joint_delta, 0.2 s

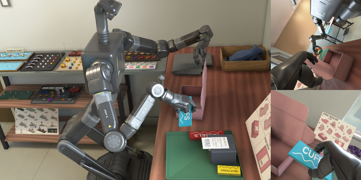R joints 22 40 -15 134 33 -84 47, 439 -195 125, 18 27 -95, 98 -4 17, 57, tips 15 9 124, 24 81 125, 6 81 125, -10 43 56, -22 42 51. L joints 58 30 -20 66 111 -104 -97, 524 186 193, 18 -60 -78, 51 73 -45, 50, tips 15 -14 124, 24 -80 126, 7 -80 125, -10 -40 66, -21 -39 60. Torso joints 270. Base. Camera 488 -1522 1083, -18 83 -52, 98 15 -10

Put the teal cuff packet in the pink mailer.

R592429423511466419532485t500509499i500497500m500496499r500500500l501499501 L500500500500500500500501t500499500i500500500m500500500r500500500l500500500 B500500500
